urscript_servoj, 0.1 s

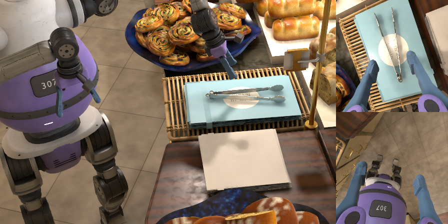R joints 101 8 -80 87 -80 102 -100, 445 16 305, 0 0 -100, 0 -100 0, 100. L joints -8 127 -26 118 -101 43 96, 374 579 163, 22 36 -91, 86 -51 0, 62. Torso joints 316. Camera 1673 -258 1324, -69 31 -66, 46 88 -7
servoj([1.7553, 0.1467, -1.4028, 1.5153, -1.3951, 1.7732, -1.7393]) # right
rq_move(0) # right
servoj([-0.1388, 2.2178, -0.4615, 2.0543, -1.7574, 0.7419, 1.6837]) # left
rq_move(96) # left
set_torso([0.316])

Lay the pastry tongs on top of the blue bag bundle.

servoj([1.7557, 0.1458, -1.4027, 1.5143, -1.3955, 1.7730, -1.7394]) # right
servoj([-0.0341, 2.2969, -0.4734, 2.0887, -1.6147, 0.7793, 1.5850]) # left
